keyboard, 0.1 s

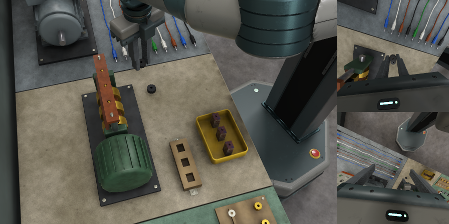R 59 364 835, 0 100 0, 52 0 -85, 128. L -62 685 590, 0 100 0, 75 0 66, 24. Camera 763, 1 85 53, 100 -2 0

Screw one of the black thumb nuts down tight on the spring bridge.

L> a2 r16 s10 q11 x24
